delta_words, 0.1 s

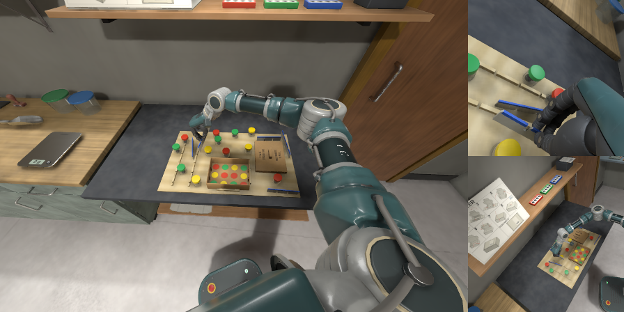R -147 507 499, 3 100 0, -97 3 22, 0, tips 15 41 124, 24 53 126, 6 54 125, -10 40 59, -21 40 54. Base. Head -21 52. Camera 609, 0 79 61, 100 0 0

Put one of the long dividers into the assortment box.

R right 10 up 8 near 12 tipnear 2 cw 8 tipright 1 open 1t503522491i497489495m499489495r500501498l500501499 B500500500
